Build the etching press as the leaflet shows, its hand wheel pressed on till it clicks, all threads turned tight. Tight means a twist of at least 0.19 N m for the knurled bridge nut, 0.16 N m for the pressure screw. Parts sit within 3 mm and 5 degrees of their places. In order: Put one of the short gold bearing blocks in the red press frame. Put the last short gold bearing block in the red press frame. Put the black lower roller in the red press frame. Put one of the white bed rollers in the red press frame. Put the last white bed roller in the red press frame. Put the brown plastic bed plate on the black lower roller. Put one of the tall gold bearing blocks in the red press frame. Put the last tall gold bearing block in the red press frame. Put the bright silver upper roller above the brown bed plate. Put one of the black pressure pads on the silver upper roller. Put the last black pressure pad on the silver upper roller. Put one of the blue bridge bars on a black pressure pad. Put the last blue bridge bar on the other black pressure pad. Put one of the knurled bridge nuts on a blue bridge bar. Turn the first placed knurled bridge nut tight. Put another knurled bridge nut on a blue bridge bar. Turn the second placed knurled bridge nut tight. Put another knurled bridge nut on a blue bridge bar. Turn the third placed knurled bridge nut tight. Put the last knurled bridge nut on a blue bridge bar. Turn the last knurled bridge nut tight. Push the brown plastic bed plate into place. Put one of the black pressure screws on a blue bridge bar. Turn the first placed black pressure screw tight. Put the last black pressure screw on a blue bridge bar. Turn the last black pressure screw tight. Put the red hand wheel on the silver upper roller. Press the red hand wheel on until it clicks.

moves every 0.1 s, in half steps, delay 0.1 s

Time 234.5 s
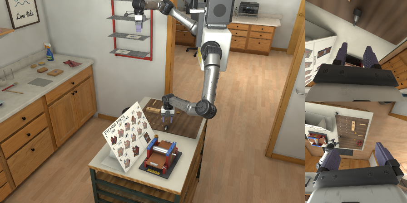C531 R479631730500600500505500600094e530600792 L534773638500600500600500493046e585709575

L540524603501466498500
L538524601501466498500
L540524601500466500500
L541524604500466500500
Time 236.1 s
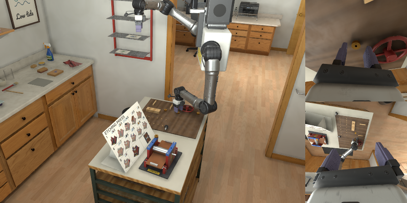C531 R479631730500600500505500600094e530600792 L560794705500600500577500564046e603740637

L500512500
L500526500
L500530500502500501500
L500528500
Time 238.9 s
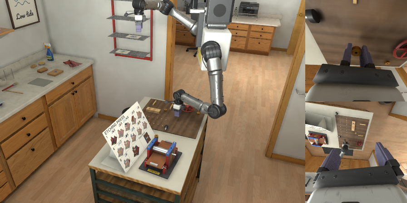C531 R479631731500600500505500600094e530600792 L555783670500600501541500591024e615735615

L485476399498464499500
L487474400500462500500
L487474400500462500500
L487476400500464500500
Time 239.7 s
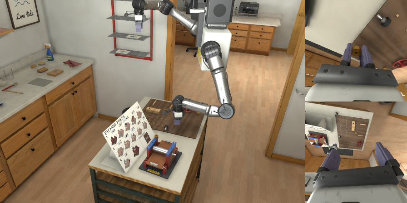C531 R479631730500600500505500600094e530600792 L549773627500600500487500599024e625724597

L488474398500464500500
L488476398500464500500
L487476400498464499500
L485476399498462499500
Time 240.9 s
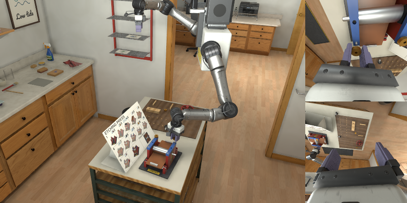C531 R479631730500600500505500600094e530600792 L541762569500600501423500564024e621717586

L499508502
hold
hold
hold
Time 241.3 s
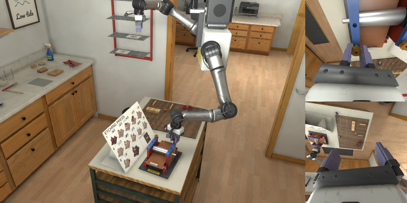C531 R479631730500600500505500600094e530600792 L541764569500600500423500564024e621718587

Le504478476
Le508450448
Le505434434
L500498500e500430434
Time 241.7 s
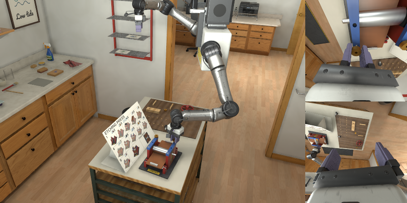C531 R479631730500600500505500600094e530600792 L541764569500600500423500564024e622713581

Le493426436
Le485424440
Le480422444
L499500502e472420448
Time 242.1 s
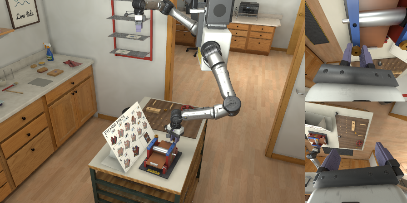C531 R478631730500600500505500600094e530600792 L541764569500600500423500564024e620698568

Le466420452
Le460420458
Le453422464
Le449422469
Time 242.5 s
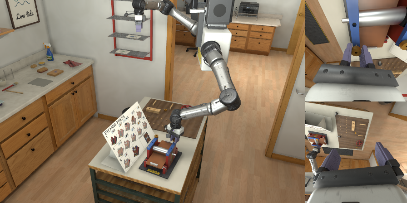C531 R479631730500600500505500600094e530600792 L541764569500600500423500564024e613681558

Le447428475
L499500502e441432481
Le447442487
L500498500e456452493
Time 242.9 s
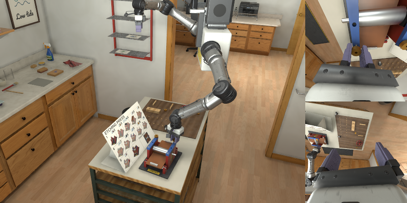C531 R479631730500600500505500600094e530600792 L541765569500600500423500564024e601666552

Le467468497
Le477478498
hold
Le489490500
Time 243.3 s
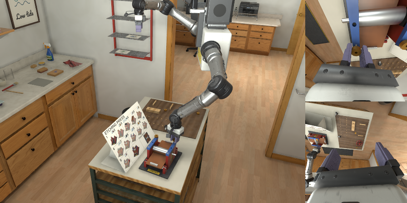C531 R478631731500600500505500600094e530600792 L541764569500600500423500564024e594659551

hold
hold
hold
L500506500499502502500
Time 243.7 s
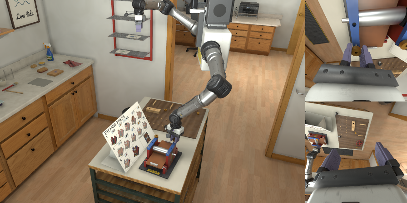C531 R479631730500600500505500600094e530600792 L541764569500600500423500564024e593657551

L500512500
L502516501
L500514500
hold
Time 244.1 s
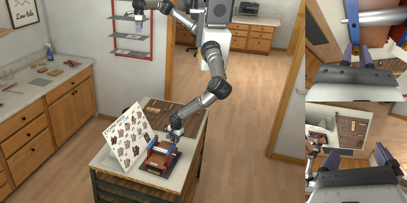C531 R478631730500600500505500600094e530600792 L541767569499600500424500564024e594660552

hold
L501506498500542500500
L501506498498584499500
L501506498498604499500
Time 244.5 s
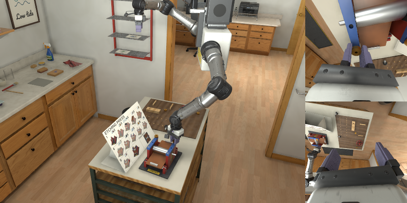C531 R479631730500600500505500600094e530600792 L541767569500600500438500578024e594660552

L500506500498606499500
L500506500497606501500
L500506500497606501500
L500506500498604499500
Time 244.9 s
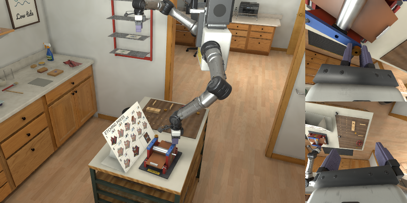C531 R478631730500600500505500600094e530600792 L541767569500600500509500600024e593660552

L500506500498606499500
L500506500498606499500
L499506502497606501500
L499506502497606501500
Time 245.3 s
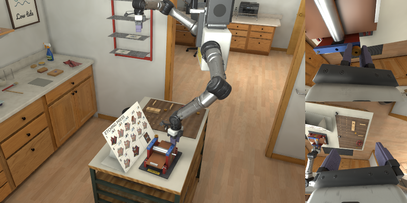C531 R478631730500600500505500600094e530600792 L541767569500600500575500566024e593660552

L499506502498606499500
L501506503498604499500
L501506503497604501500
L501506503497606501500
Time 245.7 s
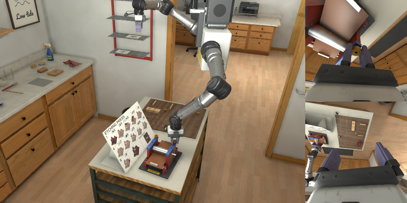C531 R478631730500600500505500600094e530600792 L541767568500600499600500496024e593660552

L501506503498606499500
L501506503498606499500
L501506503498606499500
L503506503498606499500
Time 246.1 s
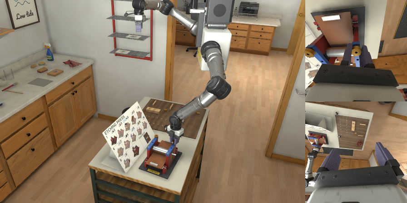C531 R478631730500600500505500600094e530600792 L541767569499600499569500427024e592659552

L503506503498604499500
L503506503496604499500
L504506501496598499510
L504506501498564499507
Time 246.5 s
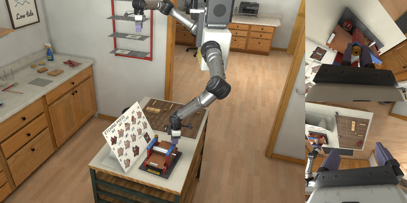C531 R478631730500600500505500600094e530600792 L541767569499600499500499400024e592659552

L504506501500524500500
hold
hold
hold
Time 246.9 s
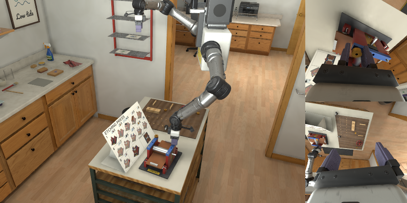C531 R479631731500600500505500600094e530600792 L541768569499600499482499402031e592660552

hold
hold
L500500500500458500500
L500500500502414501500
L500500500502394501500
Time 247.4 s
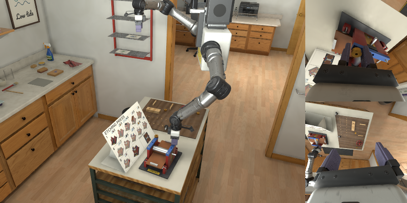C531 R479631730500600500505500600094e530600792 L541768569499600499493499400031e592660552

L498498499502394501500
L500498500502394501500
L500500500503392499500
L500500500503392499500
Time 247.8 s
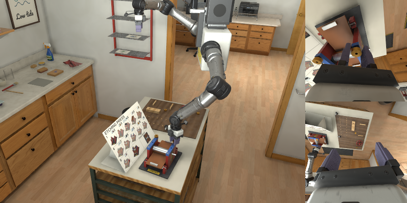C531 R478631730500600500505500600094e530600792 L541767569499600499565500424031e592660552

L500500500502394501500
L500500500502394501500
L500500500502394501500
L500500500502392501500
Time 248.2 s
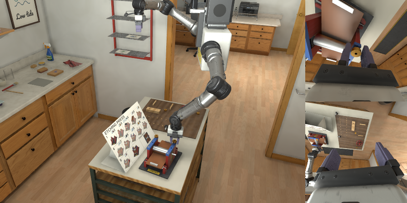C531 R479631730500600500505500600094e530600792 L541767569499600499600501492031e593660552

L500500500502392501500
L500498500502394501500
L500500500502394501500
L500500500502394501500
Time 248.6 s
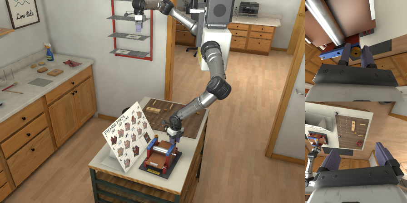C531 R478631730500600500505500600094e530600792 L541767569499600499576502565031e593660552

L500500500502392501500
L500498500504392501500
L500500500504394501500
L500500500502394501500
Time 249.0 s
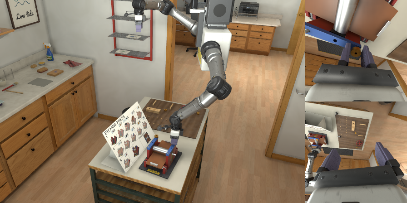C531 R479631730500600500505500600094e530600792 L541767569498600499508501600031e593660552

L500500500503394499500
L500500500502392501500
L500500500502392501500
L502500501502394501500
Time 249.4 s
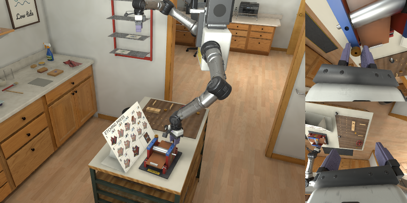C531 R478631730500600500505500600094e530600792 L541767569498600499435500576031e593660552

L501500498502400501500
L500500500502438501500
L500500500502476501500
L500500500
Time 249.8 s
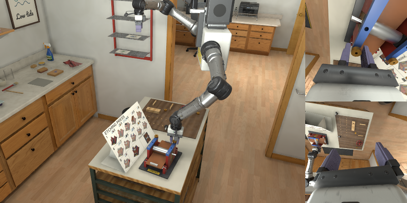C531 R479631730500600500505500600094e530600792 L541767569499600499402499520031e593660552

L500500500500500500470
hold
hold
hold
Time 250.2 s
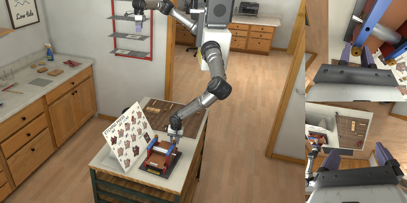C531 R479631730500600500505500600094e530600792 L541767569498600499402499518031e593660552

hold
hold
L500500500500508500500
L500500500498544499500
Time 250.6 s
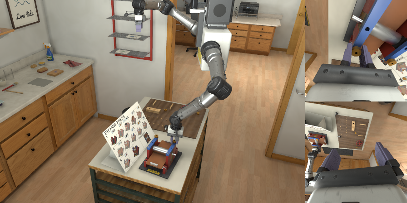C531 R478631730500600500505500600094e530600792 L541767569498600499402499519024e593660552

L500500500498582499500
L500500500498602499500
L500500500498606499500
L500500500496608501500
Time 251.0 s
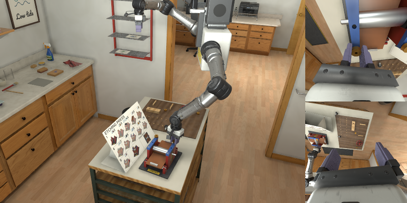C531 R479631730500600500505500600094e530600792 L541767569498600500429499571024e593660552

L500500500496608501500
L500500500496608499500
L500500500496608499500
L500500500496606499500
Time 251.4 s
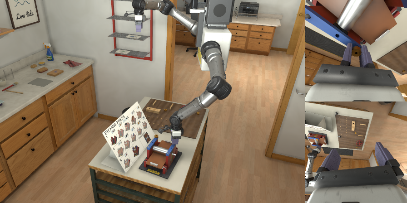C531 R479631730500600500505500600094e530600792 L541767569498600500500500600024e593660552

L499500502496606501500
L499500502496606501500
L499500502497608501500
L499500502497608501500
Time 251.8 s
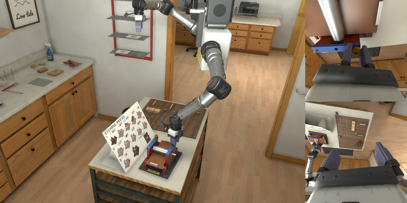C531 R478631730500600500505500600094e530600792 L541767569499600500570501571023e593660552

L499500502496608501500
L499500502496608501500
L501500503497608501500
L501500503498606499500
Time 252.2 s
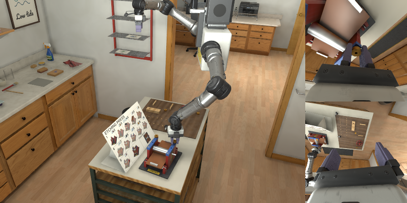C531 R478631730500600500505500600094e530600792 L541767569499600499600501499024e592660552

L501500503498606499500
L501500503497608501500
L501500503497608501500
L501500503496608499500
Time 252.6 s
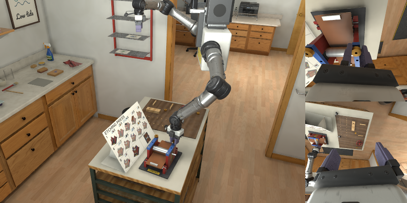C531 R478631730500600500505500600094e530600792 L541767569499600500571501429024e592659552

L501500503496608499500
L501500503498608499500
L502500501498600499510
L502500501498564499507
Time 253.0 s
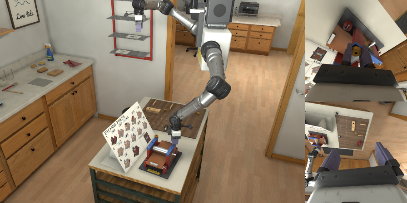C531 R478631730500600500505500600094e530600792 L541767569499600500500500400023e592659552

hold
hold
hold
hold
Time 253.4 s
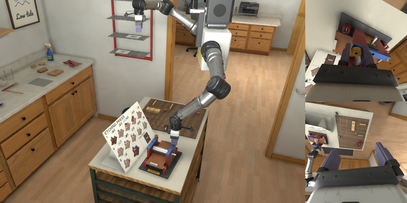C531 R479631730500600500505500600094e530600792 L541767569499600500481499402030e592659552

hold
hold
L500500500500456500500
L500500500500414500500
L500500500502394501500
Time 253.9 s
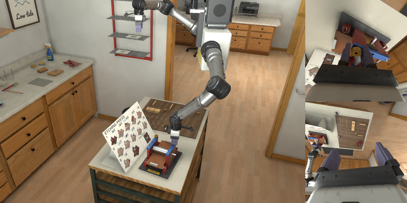C531 R479631730500600500505500600094e530600792 L541767569499600499493499400030e592659552

L500500500502394501500
L500500500502392501500
L500500500502392501500
L500500500502394501500
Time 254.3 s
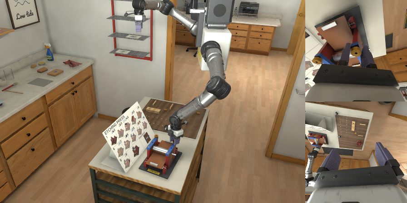C531 R478631730500600500505500600094e530600792 L541767569499600499565500424030e592660552

L500500500502394501500
L500500500502392501500
L500500500503394499500
L500500500503394499500
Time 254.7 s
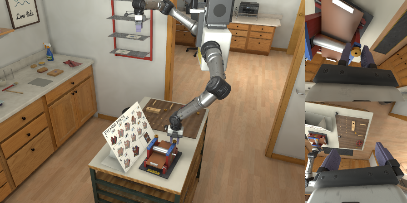C531 R479631730500600500505500600094e530600792 L541767569499600499600501492030e592660552

L500500500502394501500
L500500500502392501500
L500500500502392501500e506506500
L500500500502394501500
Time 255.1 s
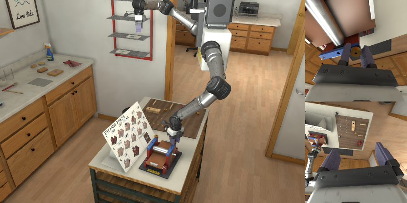C531 R479631730500600500505500600094e530600792 L541767569499600500576501565030e592660552

L502500501503394499500
L498498499502394501500
L500500500502394501500
L502502501502392501500
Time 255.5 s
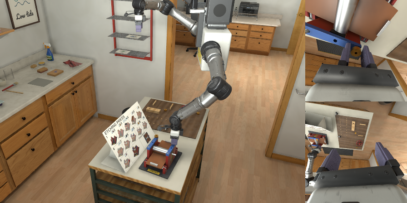C531 R478631730500600500505500600094e530600792 L541767569499600500508500600030e593660552

L500500500503392499500
L500500500503394499500
L500500500502394501500
L500500500502392501500
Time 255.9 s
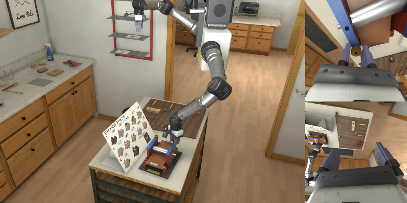C531 R478631730500600500505500600094e530600792 L541767569499600500435499576030e594661552

L500500500502400501500
L500500500500436500500
L499500502500476500500
hold
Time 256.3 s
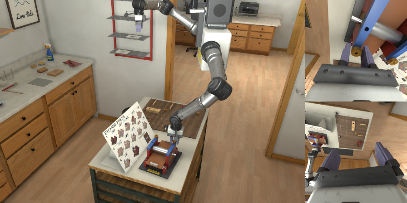C531 R479631730500600500505500600094e530600792 L541767569499600499402499520030e594661552

L500500500500500500470
hold
hold
hold
hold
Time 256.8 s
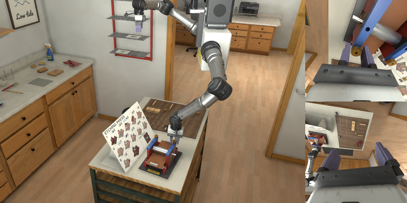C531 R479631730500600500505500600094e530600792 L541767569499600499402499518028e594661552

hold
L500500500500508500500
L500500500500544500500
L500500500498584499500
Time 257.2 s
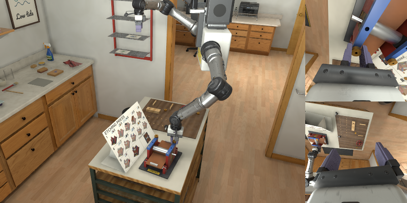C531 R478631730500600500505500600094e530600792 L541767569499600499403499524024e594661552

L500500500498604499500
L500500500498606499500
L500500500497606501500
L500500500497606501500
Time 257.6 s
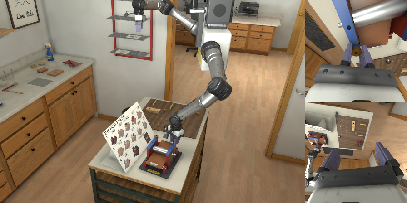C531 R479631730500600500505500600094e530600792 L541767569499600500445499583023e594661552

L500500500498608499500
L500500500496608499500
L499500502496608501500
L499500502497608501500
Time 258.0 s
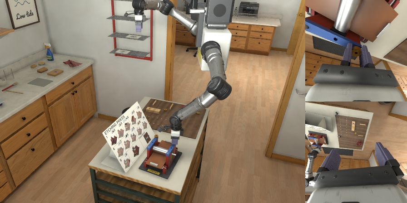C531 R479631730500600500505500600094e530600792 L541767569499600500520500598024e593660552

L499500502498608499500
L499500502497608501500
L499500502497606501500
L499500502497606501500
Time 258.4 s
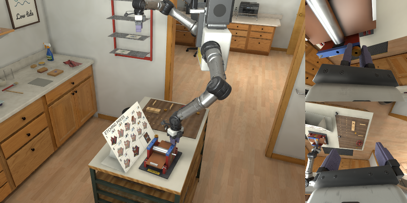C531 R478631730500600500505500600094e530600792 L541767569500600500583500555023e593660552

L499500502497608501500
L501500503497608501500
L501500503497608501500
L501500503497606501500
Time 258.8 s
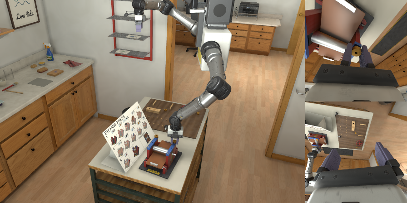C531 R478631730500600500505500600094e530600792 L541767569500600500598500480023e593660552

L501502503497606501500
L501502503497606501500
L501502503498608499500
L501502503498608499500
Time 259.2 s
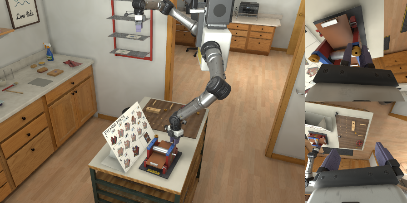C531 R478631730500600500505500600094e530600792 L541768569499600499556500417023e592660552

L501502503498606499500
L502502501496600501510
L502502501497564501507
L502500501498524499500
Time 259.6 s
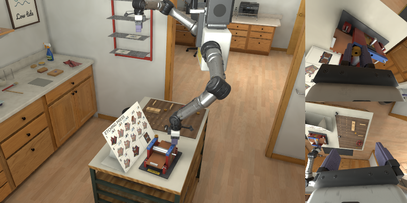C531 R478631730500600500505500600094e530600792 L541768569498600499485499401024e592660552

hold
hold
hold
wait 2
L500500500500456500500
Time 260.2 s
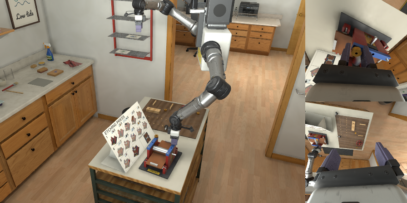C531 R479631730500600500505500600094e530600792 L541768569499600499481499402030e592660552

L500500500502414501500
L500500500502394501500
L500500500502392501500
L500502500502394501500
